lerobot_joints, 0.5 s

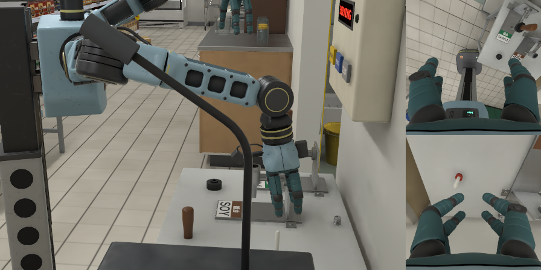R joints 5 104 -21 88 -76 64 98, 421 -579 104, 17 -4 -98, 26 97 0, 30, tips 19 -23 131, 19 23 131, -19 23 131, -19 -23 131. L joints 121 -18 -82 25 -74 115 -41, 483 -66 388, 0 0 -100, 0 -100 0, 112, tips 19 66 131, 19 -66 131, -19 -66 131, -19 66 131. Torso joints 670. Base. Camera 21 -1416 548, 25 92 -32, 96 -26 0
{"right_j1.pos": 4.5, "right_j2.pos": 104.1, "right_j3.pos": -21.2, "right_j4.pos": 88.1, "right_j5.pos": -76.2, "right_j6.pos": 64.4, "right_j7.pos": 98.4, "right_grip.pos": 27, "right_thumb_x.pos": 18.6, "right_thumb_y.pos": -22.9, "right_thumb_z.pos": 131.2, "right_index_x.pos": 18.6, "right_index_y.pos": 23.0, "right_index_z.pos": 131.3, "right_middle_x.pos": -18.6, "right_middle_y.pos": 23.0, "right_middle_z.pos": 131.3, "right_ring_x.pos": -18.6, "right_ring_y.pos": -23.0, "right_ring_z.pos": 131.3, "left_j1.pos": 121.3, "left_j2.pos": -18.2, "left_j3.pos": -82.0, "left_j4.pos": 25.4, "left_j5.pos": -74.0, "left_j6.pos": 115.3, "left_j7.pos": -40.6, "left_grip.pos": 100, "left_thumb_x.pos": 18.6, "left_thumb_y.pos": 66.1, "left_thumb_z.pos": 131.0, "left_index_x.pos": 18.6, "left_index_y.pos": -66.1, "left_index_z.pos": 131.0, "left_middle_x.pos": -18.6, "left_middle_y.pos": -66.1, "left_middle_z.pos": 131.0, "left_ring_x.pos": -18.6, "left_ring_y.pos": 66.1, "left_ring_z.pos": 131.0, "t1.pos": 670.4, "forward.pos": 0.0, "left.pos": 0.0, "turn_left.pos": 0.0}

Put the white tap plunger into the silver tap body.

{"right_j1.pos": 5.7, "right_j2.pos": 103.2, "right_j3.pos": -24.9, "right_j4.pos": 82.5, "right_j5.pos": -74.2, "right_j6.pos": 63.3, "right_j7.pos": 91.8, "right_grip.pos": 27, "right_thumb_x.pos": 18.6, "right_thumb_y.pos": -23.1, "right_thumb_z.pos": 131.2, "right_index_x.pos": 18.6, "right_index_y.pos": 23.5, "right_index_z.pos": 131.6, "right_middle_x.pos": -18.6, "right_middle_y.pos": 23.5, "right_middle_z.pos": 131.6, "right_ring_x.pos": -18.6, "right_ring_y.pos": -23.5, "right_ring_z.pos": 131.6, "left_j1.pos": 121.3, "left_j2.pos": -18.1, "left_j3.pos": -82.0, "left_j4.pos": 25.5, "left_j5.pos": -74.0, "left_j6.pos": 115.3, "left_j7.pos": -40.6, "left_grip.pos": 100, "left_thumb_x.pos": 18.6, "left_thumb_y.pos": 66.1, "left_thumb_z.pos": 131.0, "left_index_x.pos": 18.6, "left_index_y.pos": -66.1, "left_index_z.pos": 131.0, "left_middle_x.pos": -18.6, "left_middle_y.pos": -66.1, "left_middle_z.pos": 131.0, "left_ring_x.pos": -18.6, "left_ring_y.pos": 66.1, "left_ring_z.pos": 131.0, "t1.pos": 670.4, "forward.pos": 0.0, "left.pos": -0.1, "turn_left.pos": 0.0}
